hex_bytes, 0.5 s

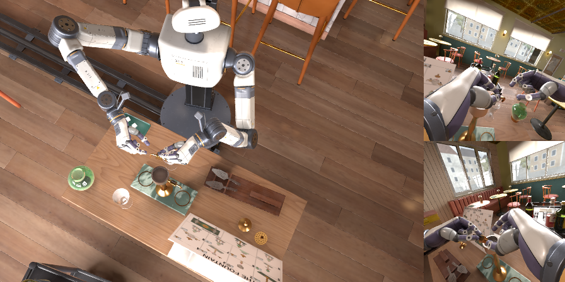R -192 1314 481, 77 56 -32, -15 -33 -93, 14, tips 15 26 124, 15 68 125, 7 44 74, -10 40 66, -21 39 59. L -127 1332 463, -91 41 1, 16 33 93, 0, tips 15 -40 124, 17 -54 125, 6 -45 63, -10 -43 56, -22 -41 51. Base. Camera 2407, 4 93 36, 100 -5 0

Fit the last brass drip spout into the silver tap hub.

8087F09257177CC855D8B800800800800800800800800800800800800800800800800800800800800800FFF800800800800800800800800800800800800800800800800800800
